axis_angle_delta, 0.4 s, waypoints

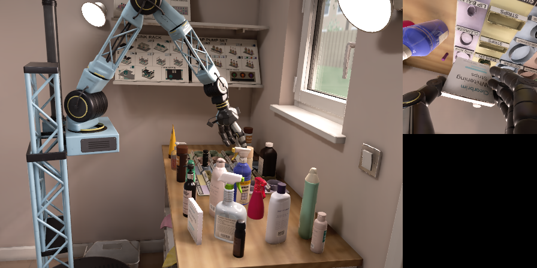R 704 -165 225, 40 -11 -91, 5 99 -10, 93, tips 0 -64 176, 30 51 178, 0 52 178, -30 61 178. Camera -28 -1454 644, 38 89 -25, 92 -38 4

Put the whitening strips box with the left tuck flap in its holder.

position: -1.5 6.6 -5.4; rotation: 0.21 0.33 0.92 1.4; gripper: 8.9; thumb: 0.0 0.4 0.0; index: 0.0 0.0 0.0; middle: 0.0 0.0 0.0; ring: 0.0 -0.8 0.0
